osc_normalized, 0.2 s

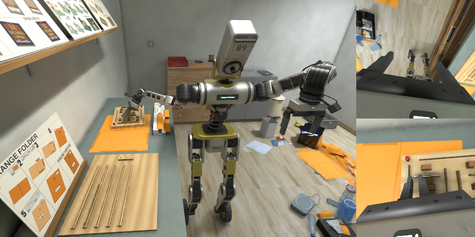R -294 -620 926, 17 -62 -77, -97 -26 0, 15. L 464 156 1226, 0 0 -100, 0 -100 0, 110. Base. Camera 1030 -352 1603, -87 9 -48, 9 100 2

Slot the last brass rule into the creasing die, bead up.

[0.381, -0.030, 0.003, -0.010, -0.003, 0.168, 0.73, 0.000, 0.000, 0.000, 0.000, 0.000, 0.000, -1.00, 0.000, 0.000, 0.000]
